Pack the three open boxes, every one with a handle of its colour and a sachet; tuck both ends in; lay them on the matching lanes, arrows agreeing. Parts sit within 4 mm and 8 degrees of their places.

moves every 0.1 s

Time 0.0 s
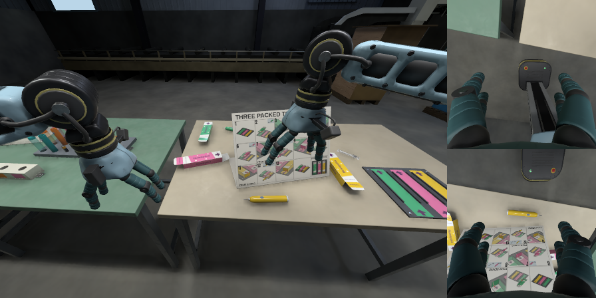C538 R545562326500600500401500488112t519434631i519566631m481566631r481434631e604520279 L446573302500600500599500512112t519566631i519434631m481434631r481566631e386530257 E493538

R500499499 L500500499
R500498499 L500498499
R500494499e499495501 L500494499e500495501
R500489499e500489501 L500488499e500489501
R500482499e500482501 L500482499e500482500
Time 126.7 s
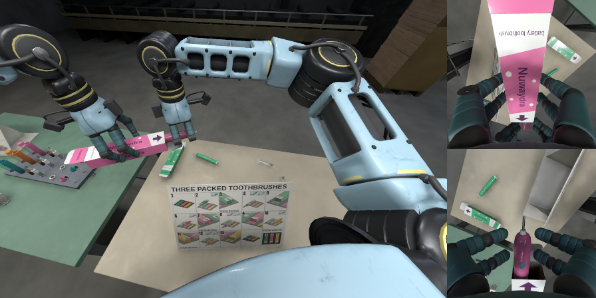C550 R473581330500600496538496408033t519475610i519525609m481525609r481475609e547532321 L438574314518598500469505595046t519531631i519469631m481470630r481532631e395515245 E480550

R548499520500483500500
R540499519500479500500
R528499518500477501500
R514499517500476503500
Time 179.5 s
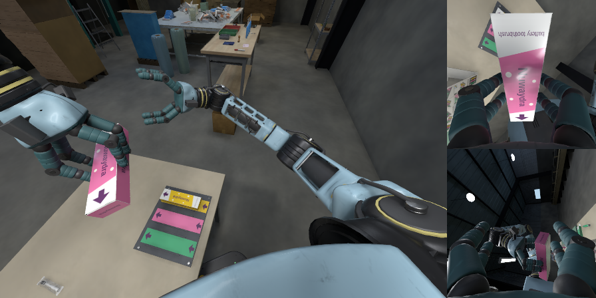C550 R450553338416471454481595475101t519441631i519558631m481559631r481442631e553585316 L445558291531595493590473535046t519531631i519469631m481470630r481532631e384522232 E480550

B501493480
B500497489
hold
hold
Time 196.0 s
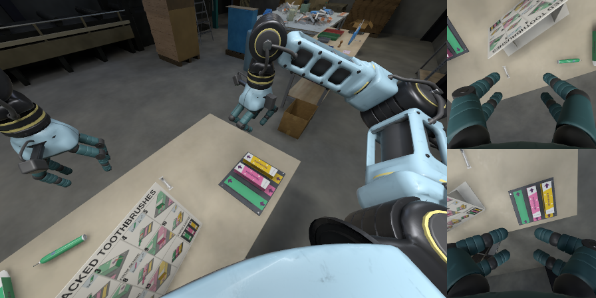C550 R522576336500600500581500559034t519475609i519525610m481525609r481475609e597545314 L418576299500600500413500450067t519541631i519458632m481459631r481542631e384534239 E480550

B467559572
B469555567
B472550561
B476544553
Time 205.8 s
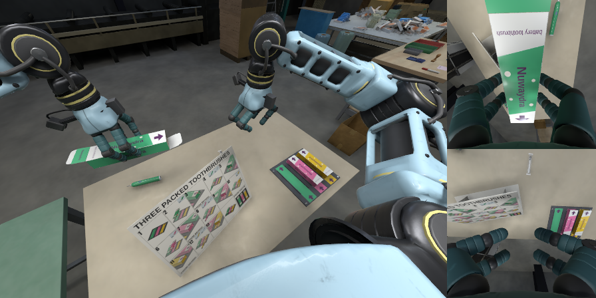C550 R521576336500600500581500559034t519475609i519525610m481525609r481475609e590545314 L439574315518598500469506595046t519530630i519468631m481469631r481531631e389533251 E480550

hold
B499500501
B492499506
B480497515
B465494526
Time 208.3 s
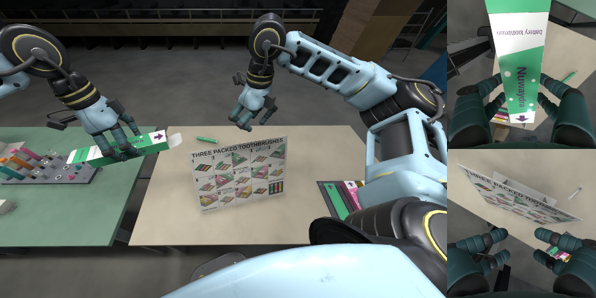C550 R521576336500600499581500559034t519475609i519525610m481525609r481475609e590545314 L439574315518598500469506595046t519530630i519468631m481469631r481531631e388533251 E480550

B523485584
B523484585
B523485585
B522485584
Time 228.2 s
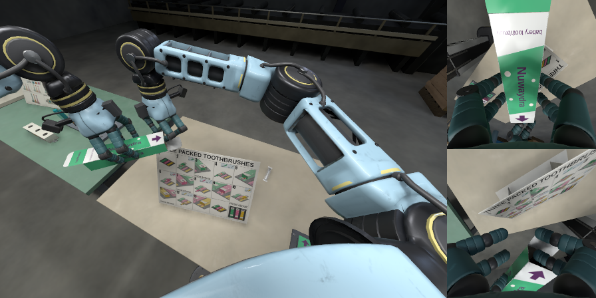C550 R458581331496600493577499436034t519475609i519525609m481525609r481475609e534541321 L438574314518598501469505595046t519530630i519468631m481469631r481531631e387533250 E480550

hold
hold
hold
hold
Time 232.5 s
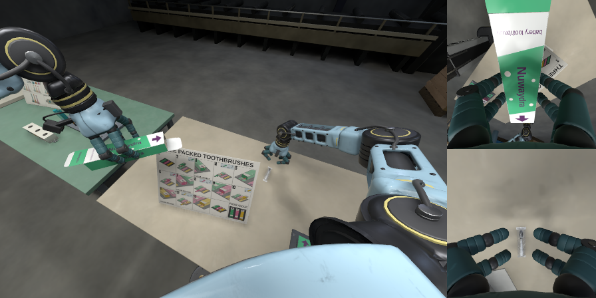C550 R567662366500600500588500452031t519476609i519523609m481524609r481477609e597568307 L438574314518598501469505595046t519530630i519468631m481469631r481531631e387533250 E480550

hold
hold
R499513498
R499528498
R499538498500499499500
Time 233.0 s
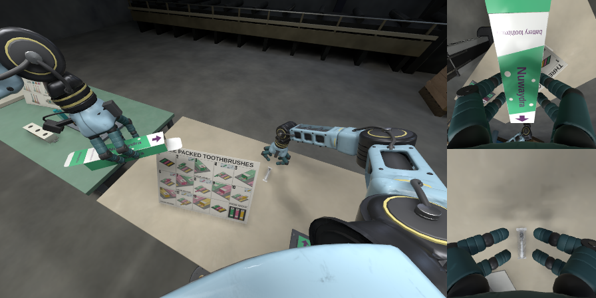C550 R567665366500600500588500452031t519476609i519523609m481524609r481477609e596570307 L438574314518598501469505595046t519530630i519468631m481469631r481531631e387533250 E480550

R499539498
R499534498
R500527498
R500518499
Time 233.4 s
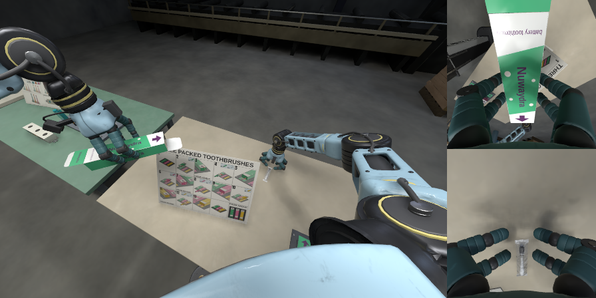C550 R567677366500600499588499453031t519476609i519523609m481524609r481477609e591576309 L438574314518598501469505595046t519530630i519468631m481469631r481531631e387533249 E480550

R500511498
hold
R499502499
hold
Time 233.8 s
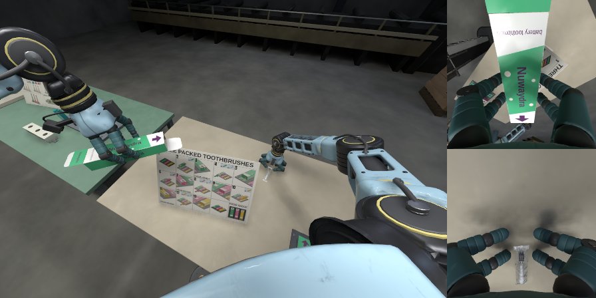C550 R567680366500600500588500453031t519476609i519523609m481524609r481477609e589577309 L438574314518598501469505595046t519530630i519468631m481469631r481531631e387533250 E480550

Rt500505500i500495500m500495500r500505500
hold
Rt500505500i500495500m500495500
Rt500505500i500495500m500495500r500505500
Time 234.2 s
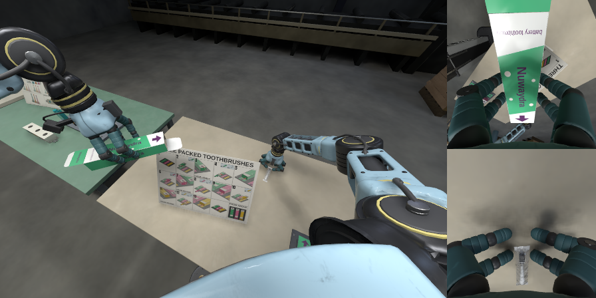C550 R567680366500600500588500453022t519481609i519519609m481519609r481481609e589578309 L438574314518598501469505595046t519530630i519468631m481469631r481531631e387533250 E480550

Rt500505500i500495500m500495500r500505500
Rt500505500i500495500m500495500r500505500
Rt500505500i500495500m500495500r500505500
Rt500505500i500495500m500495500r500505500
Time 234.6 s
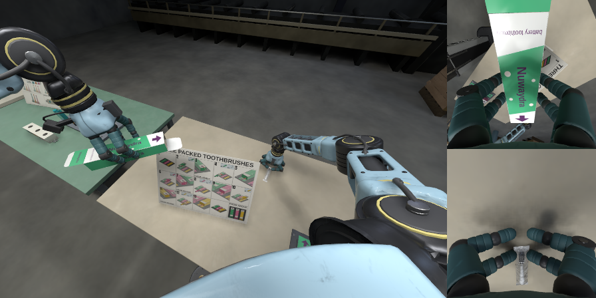C550 R567680366500600500588500453011t519486609i519514609m481514609r481486609e589578309 L438574314518598501469505595046t519530630i519468631m481469631r481531631e387533250 E480550

Rt500500499i500499500m500499500r500501500
Rt500501499i500498498m500498498r500502498
Rt500500498i500498497m500497497r500503497
Rt500503499i500497498m500495497r500505497
Rt500502499
hold
Ri500498500m500496498r500504498
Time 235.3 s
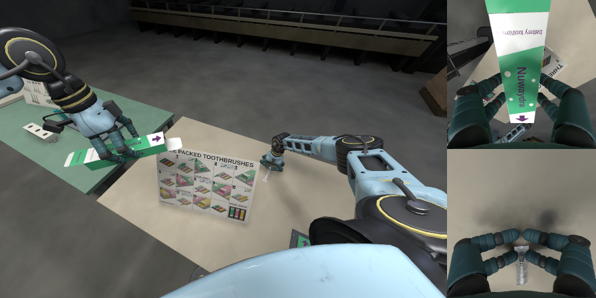C550 R567680366500600500588500453002t519490607i519509607m481512608r481488608e589578309 L438574314518598501469505595046t519530630i519468631m481469631r481531631e387533250 E480550

Rt500501499i500498499m500495497r500505497
hold
Rt500502499i500498498m500494496r500506496
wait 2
R500496498 L502499499500501500500
R500492498 L504498499500503501500
R500484499 L504498499
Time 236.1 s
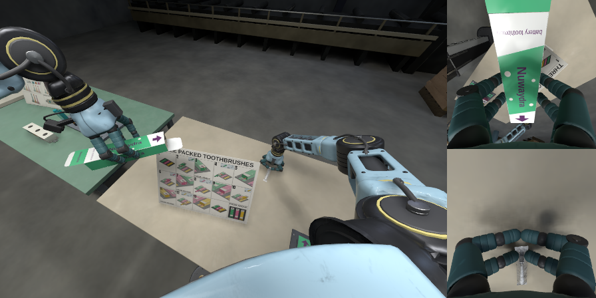C550 R567679366500600500588500453000t519492606i519507605m481512608r481488608e590577309 L439574314518598500469505595046t519530630i519468631m481469631r481531631e388533250 E480550

R501476499500501500500 L504498499500503501500
R505464500500502500500
R510454500500504500500
R518442502500506500500
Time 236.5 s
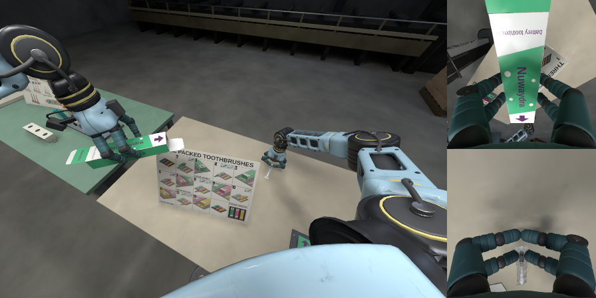C550 R568670366501600500587500451000t519492606i519507605m481512608r481488608e594572308 L439574314517599500472505596046t519530630i519468631m481469631r481531631e388533251 E480550

R524434502499509500500r500505497
R523429500499511500500
R515427497499513499500
R500427491499513499500
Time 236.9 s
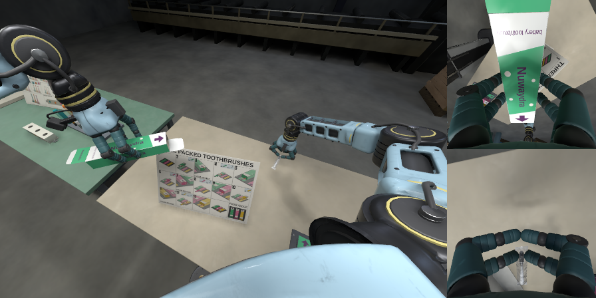C550 R575650367501600500582500443000t519492606i519507605m481511608r481488608e603563303 L440574314517599500472505596046t519530630i519468631m481469631r481531631e388533251 E480550

R484427486499513499500
R470428481498513499500
R461428477498514499500e505483497
R456429475498514499500e500485502
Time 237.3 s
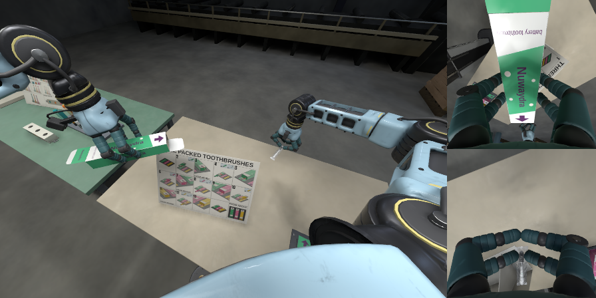C550 R568629362501600500573499432000t519492606i519507605m481511608r481488608e608557299 L439574314517599500472505596046t519530630i519468631m481469631r481531631e388533251 E480550

R454429474498514499500e496485507
R452431474498514499500
R450433473498514500500
R446438472498514500500
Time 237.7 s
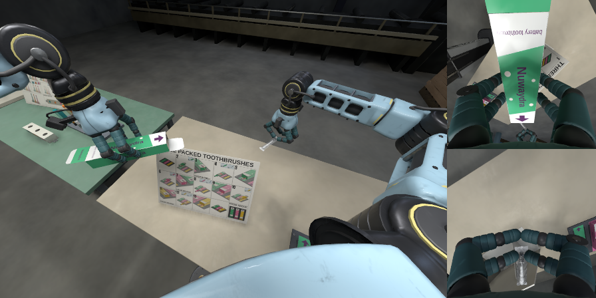C550 R554607355502600499562498422000t519492606i519507605m481511608r481488608e607552301 L440574314517599500472505596046t519530630i519468631m481469631r481531631e388533251 E480550

R441444471498513500500
R436450470498513499500
R432455469498513499500
R429458468498514499500e457484533
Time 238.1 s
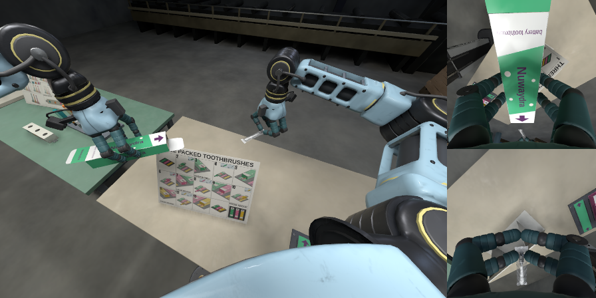C550 R536591347502600498551497414000t519492606i519507605m481511608r481488608e599549308 L440574314517599500472505596046t519530630i519468631m481469631r481531631e388533251 E480550

R428460467498514500500
R428462467498513500500
R429466468498512500500e444478526
R435473472499510500500e446475520
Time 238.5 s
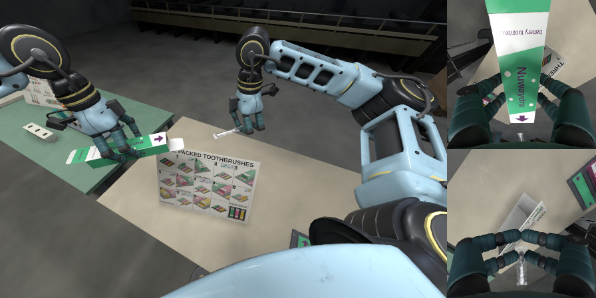C550 R515580338503600496538495408000t519492606i519507605m481511608r481488608e584544317 L440574314517599500472505596046t519530630i519468631m481469631r481531631e388533251 E480550

R443481476499507500500e453477514
R457489481499505501500
R470495486
R483498492
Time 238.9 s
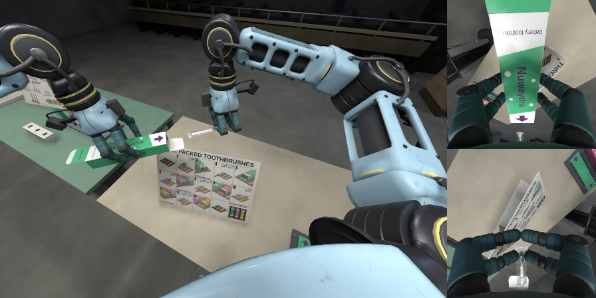C550 R500575332503600495532494405000t519492606i519507605m481511608r481488608e572538321 L440574314517599500472505596046t519530630i519468631m481469631r481531631e389533251 E480550

hold
hold
hold
hold
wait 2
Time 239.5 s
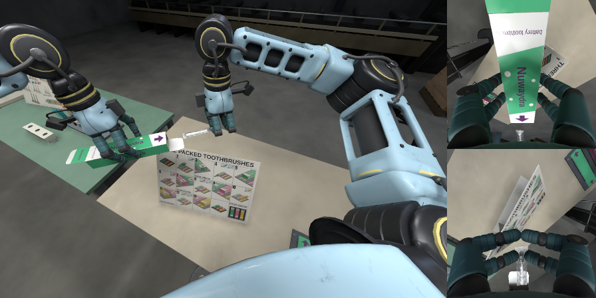C550 R498575331502600495532494405000t519492606i519507605m481511608r481488608e570537321 L440574314517599500472505596046t519530630i519468631m481469631r481531631e389533251 E480550

R501500498
hold
R502500499
hold
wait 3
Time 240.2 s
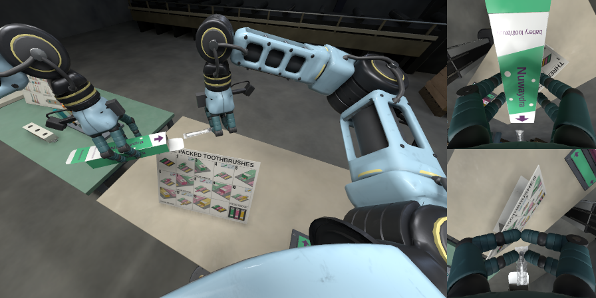C550 R498576331502600495532494405000t519492606i519507605m481511608r481488608e571538321 L440574314517599500472505596046t519530630i519468631m481469631r481531631e389533251 E480550

R490503494503500501500 L500499499501500500500
R479506489506500502500 L501499498502500500500
R470508486 L501499498503500501500
R466507485 L500499498503500501500
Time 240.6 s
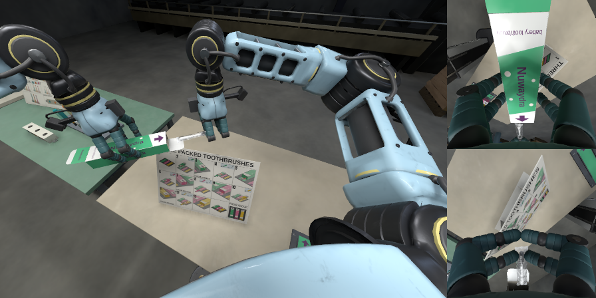C550 R492577329501600499532499405000t519492606i519507605m481511608r481488608e567537322 L440574314517599502472503596046t519530630i519468631m481469631r481531631e388533250 E480550

R464505484 L500499498503500501500
R464504485
R464503485 L501499499502500501500
R464503485 L501499499
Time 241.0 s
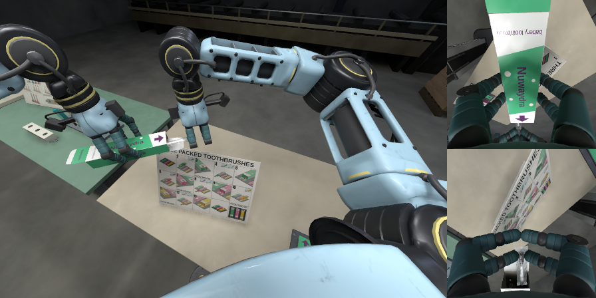C550 R481579324501600500532499405000t519492606i519507605m481511608r481488608e558537323 L440574314516599504472501596046t519530630i519468631m481469631r481531631e388533250 E480550

R467503486
R471503488 L501500498501500500500
R478502490
R485502493m500495497
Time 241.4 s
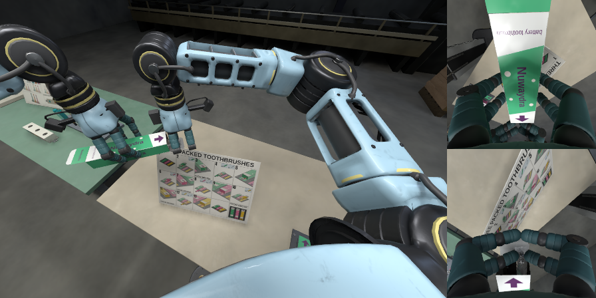C550 R472580321501600500532499405000t519492606i519507605m481511608r481488608e548537323 L440574314516599505472500596046t519530630i519468631m481469631r481531631e388532250 E480550

R492501495t500496501i500504501m500499498r500501498 L501499499
Rt500489502i500511503m500506500r500494500
Rt500485503i500516504m500512501r500489501
Rt500488502i500514503m500512502r500488502
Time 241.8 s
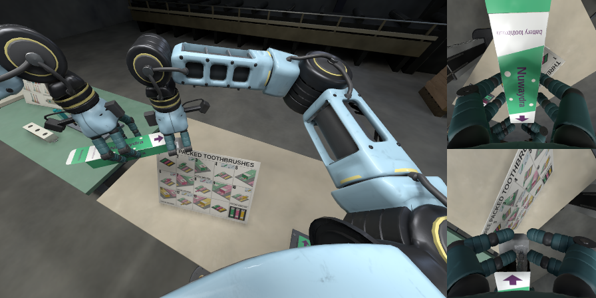C550 R470580320500600500532500405020t519481609i519517608m481518608r481482608e546537322 L440574314516599505472500596046t519530630i519468631m481469631r481531631e388533249 E480550

Rm500508501r500492501
hold
hold
R502497499500500501500t500496502i500504502m500504502r500496502
R507488500499500505500t500485512i500517515m500517515r500483515
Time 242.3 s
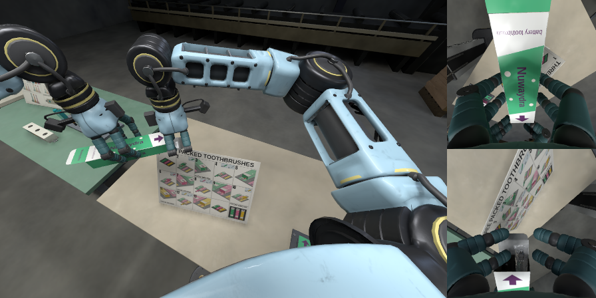C550 R471580320500600500532500405032t519476610i519524609m481524609r481476609e546537322 L440574314516599505472500596046t519530630i519468631m481469631r481531631e388533250 E480550

R513477500497500510500t500477521i500524522m500524522r500476522
R518473499495501518500t500482518
R521476497492501525500i500513510m500513510r500487510
R522482496490500532500t500495503
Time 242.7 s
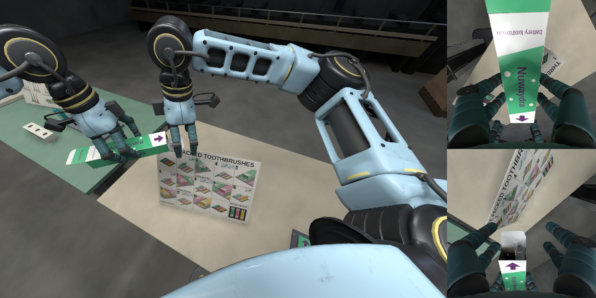C550 R474573320485599496531501405076t519454630i519547630m481547630r481453630e557537323 L440574314516599505472500596046t519530630i519468631m481469631r481531631e388533249 E480550

R522487495488500536500t500497501
R520491494487500539500
R517495492486500540500
R512499490486500541500
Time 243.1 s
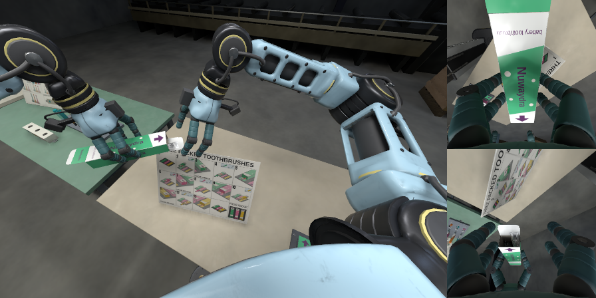C550 R479570318449585484531501405081t519451631i519549631m481549631r481451631e579548320 L440574314516599505472500596046t519530630i519468631m481469631r481531631e387533249 E480550

R507502489486500541500e560536468
R503504487487500541500
R500506487487500541500
R498507486487500540500 Li500513498m500515496r500487498
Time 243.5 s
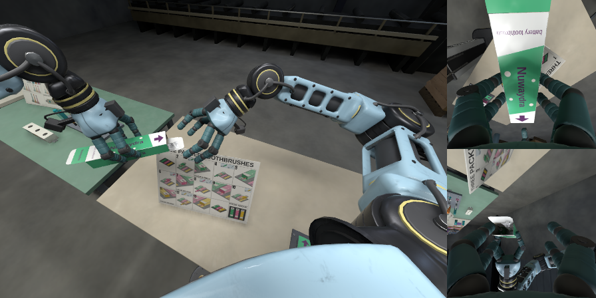C550 R479570315420553473532501405081t519451631i519549631m481549631r481451631e596558311 L440574314516599505472500596046t519530630i519468631m481469631r481531631e387533250 E480550

R496508487487501538500
R492508489489502532500
R487507490491502525500
R480505490
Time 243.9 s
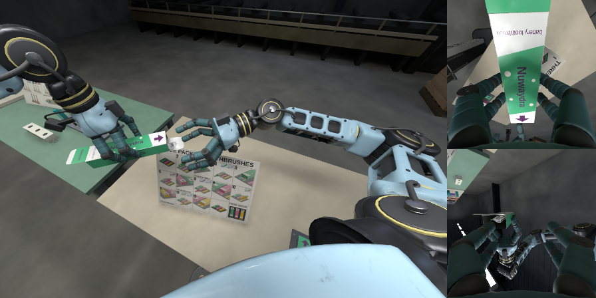C550 R477571311407518469531500405081t519451631i519549631m481549631r481451631e601568304 L440574314516599505472500596046t519530630i519468631m481469631r481532631e387533250 E480550

R475504489497501508500
R471502489
R469501488
R469500488500500501500
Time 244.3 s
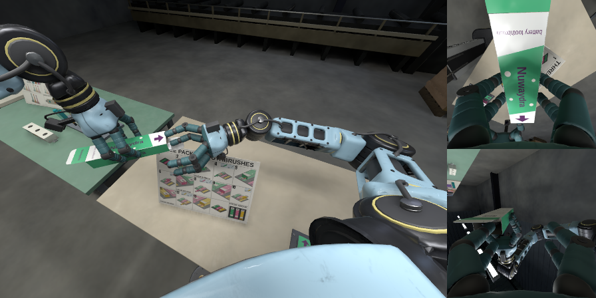C550 R469572308405511469531500405081t519451631i519549631m481549631r481451631e595573307 L440574314515599505472500596046t519530630i519468631m481469631r481531631e388533250 E480550

R470500489
R474499490
R479500491
R486499494
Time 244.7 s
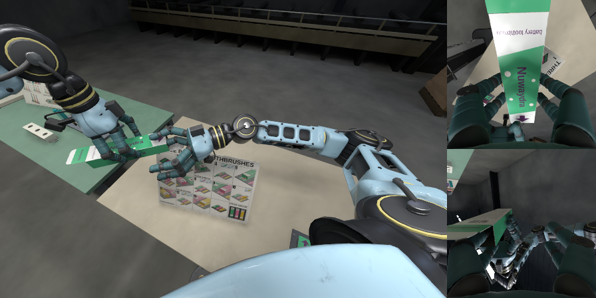C550 R460572305405510469531500405081t519451631i519549631m481549631r481451631e588574312 L440574314515599505472500596046t519530630i519468631m481469631r481531631e388533250 E480550

R491500496
hold
hold
hold
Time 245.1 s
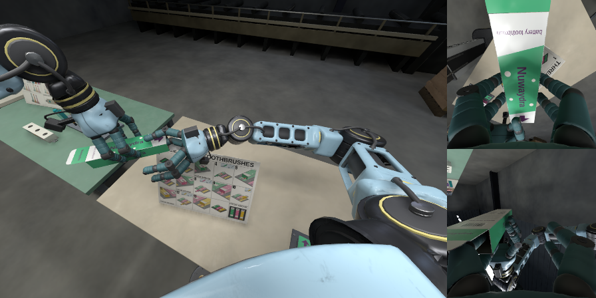C550 R458572304405510469531500405081t519451631i519549631m481549631r481451631e586574313 L440574314516599505472500596046t519530630i519468631m481469631r481531631e388533250 E480550

hold
R512499502
R524498506
R533498509
R538497509501501499500t500495500i500506500m500506500r500495500 L501499498500501500500
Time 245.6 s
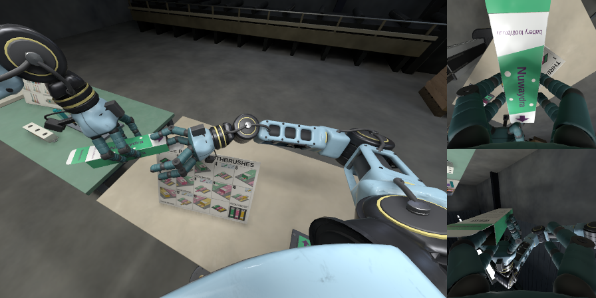C550 R463572306405510470531500405081t519451631i519549631m481549631r481451631e591574310 L440574314516599505472500596046t519530630i519468631m481469631r481532631e388533250 E480550

R544492504503505494500t500490500i500510500m500510500r500490500 L500498499501505500500
R549487499506508489500 L499497499502510499500
R544485493510508490500 L497497500503514499500
R533488489513504494500i500503500m500503500 L497496499504516499500
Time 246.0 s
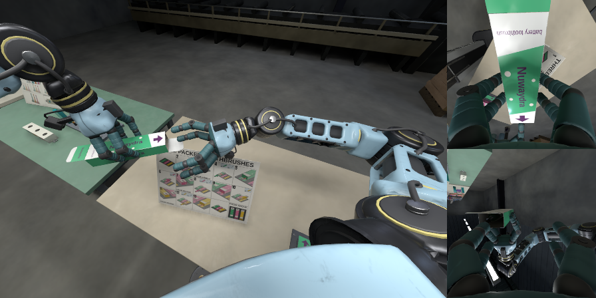C550 R476569307405519476525503403099t519442631i519557631m481557631r481443631e603565302 L439573314517598505479499598046t519530630i519468631m481469631r481532631e387533249 E480550

R518493487516499501500 L496496499504516499500
R505498487519494506500 L496496500504516499500
R497501488520490509500 L496497501504517499500
R493502489521489510500 L496497501504517499500
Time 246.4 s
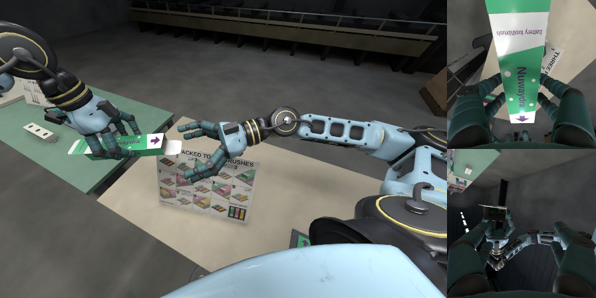C550 R480568304405520477527521406101t519442631i519559631m481559631r481442631e607562299 L438572315519598506497495600046t519530630i519468631m481469631r481531631e386534249 E480550

R492502489521488509500 L496496500504517499500
R492502488522488508500 L496496499504517499500
R492502487522488507500 L497495499504517499500
R492502488523488506500 L497496499504517499500
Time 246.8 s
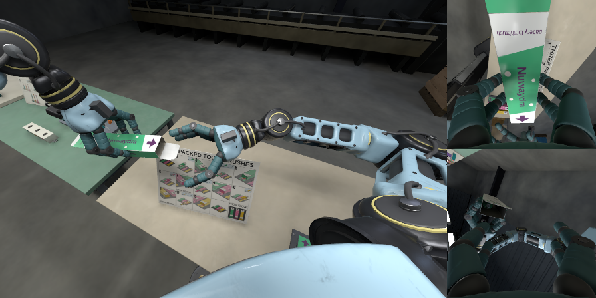C550 R478569301406518469535544417101t519441631i519559631m481559631r481442631e604567301 L437571315521598506515490598046t519530630i519468631m481469631r481531631e386535248 E480550

R492502488523488505500 L497496500504517499500
R492501489523488504500 L496496500504517499500
R492501489523487503500 L496496500504517499500
R492501489523487502500 L496496500504517499500
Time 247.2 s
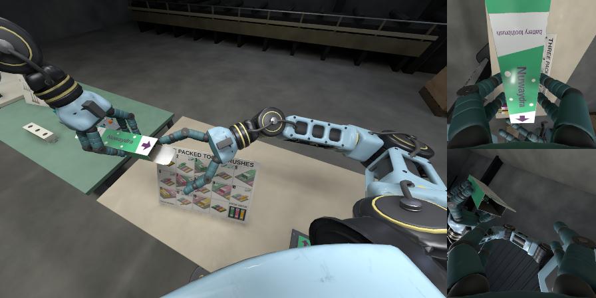C550 R476570298410522462542564435101t519441631i519559631m481559631r481442631e600570305 L436570315523597506532486594046t519530630i519468631m481469631r481531631e385536248 E480550

R492501489523487501500 L497496500503517499500
R492501488523487500500 L497496500503517499500
R492501489523488498500 L497496500504517499500
R492501488523488497500 L496496500504517499500
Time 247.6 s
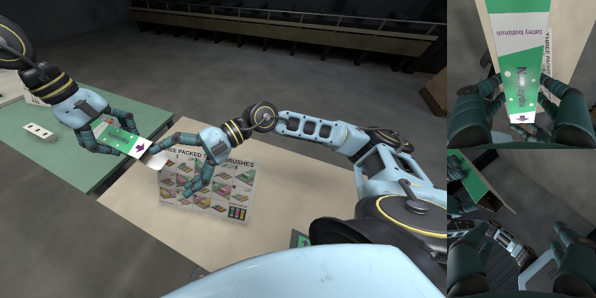C550 R473570294415531456549577459101t519441631i519559631m481559631r481442631e594571309 L435569316525597505548483586046t519530630i519468631m481469631r481531631e385537248 E480550

R491501488522488496500 L496496500504516498500
R491501488522487495500 L496496499504516498500
R491501488522487493500 L497496500504517499500e501499501
R491501488522487492500e469483520 L497496500504517499500
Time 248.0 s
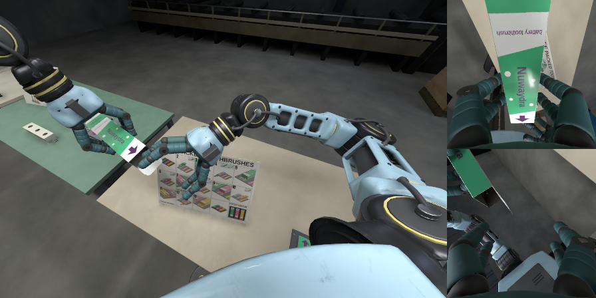C550 R471571291423545454557581485101t519441631i519559631m481559631r481442631e586568315 L434568316528596505562478576046t519530630i519468631m481469631r481531631e385538248 E480550

R492500488522486491500 L497496500504516499500
R494500490521485491500 L497496500503515499500
R496501491519484491500 L498497499503513499500
R498501494518484491500 L498497499502511499500
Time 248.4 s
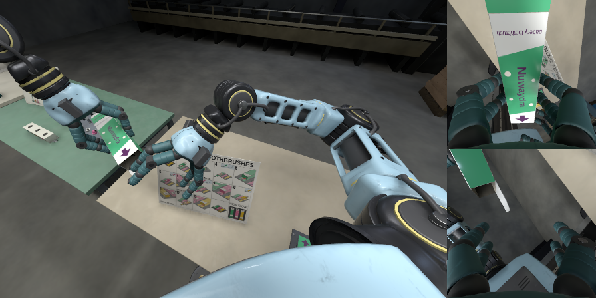C550 R469572288435562455564576512101t519441631i519559631m481559631r481442631e576563320 L433567316529596503573475564046t519530630i519468631m481469631r481531631e386537248 E480550

R499501495514486492500 L499498499502508500500
R500500497511489493500 L500498499501505500500
L501499499501503500500
L501499499
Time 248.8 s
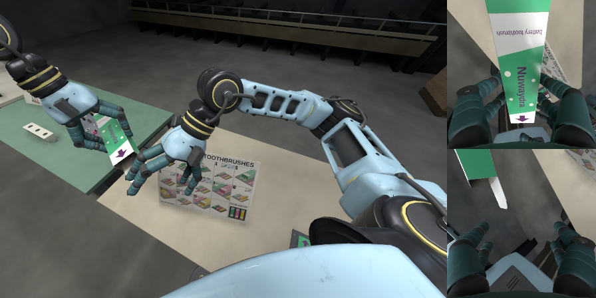C550 R469572287446572456567568530101t519441631i519559631m481559631r481442631e569559323 L432567316530595503577474558046t519530630i519468631m481469631r481531631e386538249 E480550

hold
L501499499
R501500499500499500500
hold
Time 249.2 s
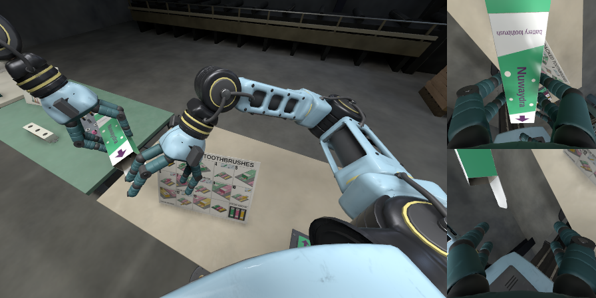C550 R469573287447573456567567531101t519441631i519559631m481559631r481442631e568559323 L432567316530595503578474557046t519530630i519468631m481469631r481531631e386538249 E480550

hold
hold
R501509498500501501500
R502517499501502501500
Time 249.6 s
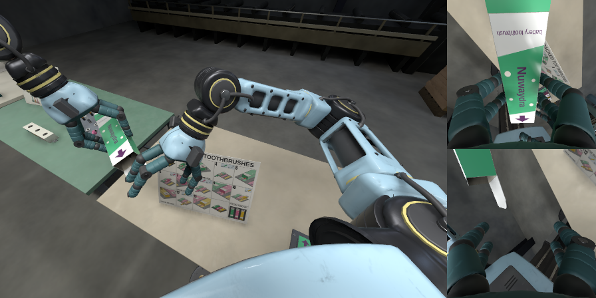C550 R469574287447573456567567531101t519441631i519559631m481559631r481442631e568559323 L432567317530595503578474557046t519530630i519468631m481469631r481531631e386538249 E480550

R502525500
R502526502
R501522503
R500517504500501500500
